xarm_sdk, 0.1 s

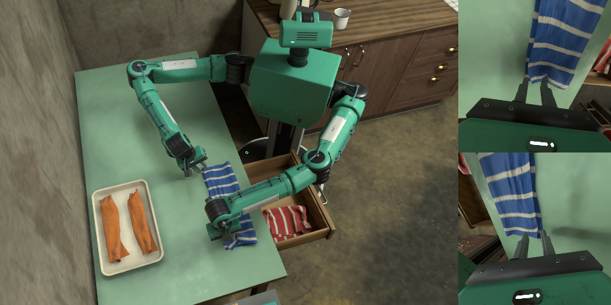R 479 -242 848, -26 31 -91, 57 -71 -41, 26. L 730 -30 852, -7 16 -99, -62 77 17, 26. Base. Camera 1273 152 2139, -57 -20 -80, -36 93 2
right.set_servo_cartesian([478.9, -241.9, 848.0, -156.0, 0.4, 39.1])
right.set_gripper_position(200)
left.set_servo_cartesian([729.7, -30.3, 852.1, 170.4, 2.3, -141.4])
left.set_gripper_position(200)
base.move(0.0, 0.0, 0.0)

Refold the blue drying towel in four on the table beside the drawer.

right.set_servo_cartesian([482.4, -241.2, 885.7, -164.5, 0.4, 39.0])
right.set_gripper_position(216)
left.set_servo_cartesian([727.5, -17.2, 892.3, 177.9, -0.5, -140.8])
left.set_gripper_position(216)
